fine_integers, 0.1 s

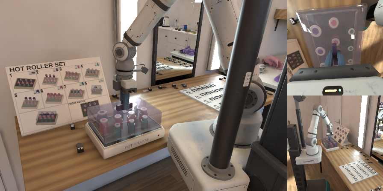R 296 350 143, -4 2 -100, -95 -32 4, 13. Base. Camera -446 467 533, 88 -23 -41, -24 -97 3
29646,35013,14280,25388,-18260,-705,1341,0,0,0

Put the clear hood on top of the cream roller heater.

29956,34881,14079,25382,-18255,-635,0,-2,5,0
